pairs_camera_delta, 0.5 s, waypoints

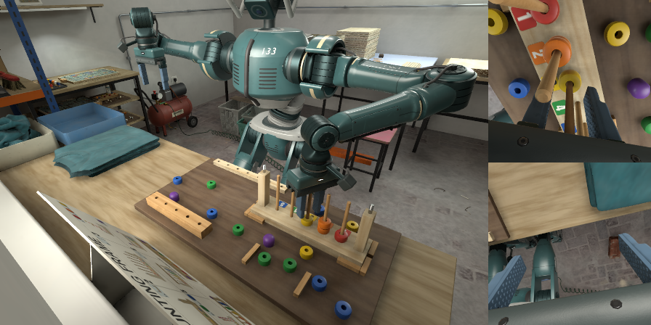R -323 -288 959, 3 85 52, -79 -30 53, 110. L 159 117 649, 3 85 53, -92 22 -31, 36. Base. Camera 530, -3 -85 -52

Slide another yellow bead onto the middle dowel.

R: position x=+0 y=+0 z=+0 | L: position x=+0 y=-14 z=-9 rotation rx=-0.1 ry=-0.1 rz=+0.1 grip=+10 | base forward=+0 left=+0 turn_left=+0.0
